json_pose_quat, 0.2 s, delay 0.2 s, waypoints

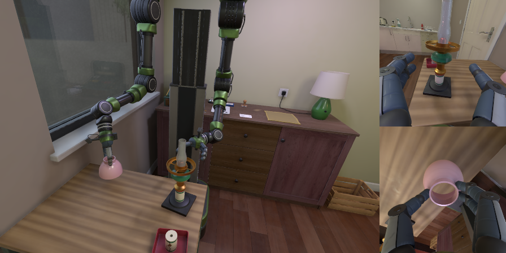R 487 -278 893, 0 0 -100, -80 -60 0, 46, tips 0 -31 145, 12 32 146, -12 33 147. L 428 102 949, 98 -18 0, -18 -98 1, 106, tips 0 62 145, 12 -61 147, -12 -61 146. Base. Camera 1175 179 1420, -91 -11 -41, -14 99 6
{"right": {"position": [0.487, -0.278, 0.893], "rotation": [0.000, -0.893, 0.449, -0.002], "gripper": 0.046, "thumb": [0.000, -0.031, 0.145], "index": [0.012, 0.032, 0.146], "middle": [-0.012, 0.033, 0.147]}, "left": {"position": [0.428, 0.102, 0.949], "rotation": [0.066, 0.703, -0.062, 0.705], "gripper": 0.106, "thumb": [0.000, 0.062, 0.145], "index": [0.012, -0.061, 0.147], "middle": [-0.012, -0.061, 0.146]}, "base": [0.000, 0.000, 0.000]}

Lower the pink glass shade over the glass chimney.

{"right": {"position": [0.499, -0.212, 0.979], "rotation": [0.000, -0.908, 0.418, -0.002], "gripper": 0.031, "thumb": [0.000, -0.020, 0.143], "index": [0.012, 0.023, 0.144], "middle": [-0.012, 0.023, 0.145]}, "left": {"position": [0.428, 0.102, 0.948], "rotation": [0.069, 0.706, -0.064, 0.702], "index": [0.012, -0.062, 0.147]}, "base": [0.000, 0.000, -0.001]}
